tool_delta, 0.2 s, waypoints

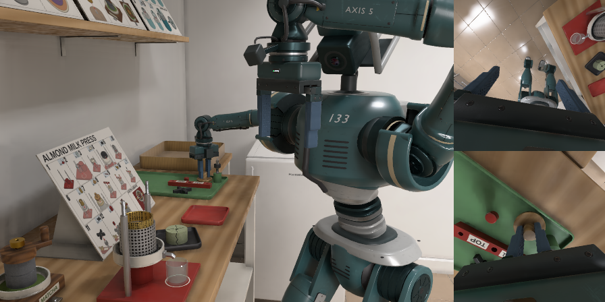R -92 463 1666, -1 100 0, 83 1 56, 21. L 100 129 718, 0 100 0, -53 0 85, 110. Base. Camera 491, 0 21 98, 100 0 0

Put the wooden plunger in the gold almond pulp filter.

R498498493500500500497 L500500500 B500500500
